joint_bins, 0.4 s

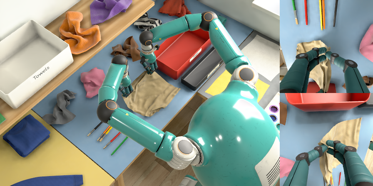R joints 127 57 -95 88 -71 79 55, 556 -130 114, -4 1 -100, -100 -1 4, 0, tips 0 -6 143, 12 7 145, -12 7 145. L joints 130 46 -96 83 -71 79 61, 558 61 119, -2 0 -100, 100 1 -2, 0, tips 0 6 143, 12 -8 145, -12 -7 145. Torso joints 365. Base. Camera -223 768 1614, 39 -41 -82, -76 -65 -4

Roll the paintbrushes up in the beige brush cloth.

138 128 132 114 136 143 120 0 128 128 128 128 128 128 128 128 128 136 125 134 110 135 143 116 1 128 128 128 128 129 128 128 128 128 128 128 128 128
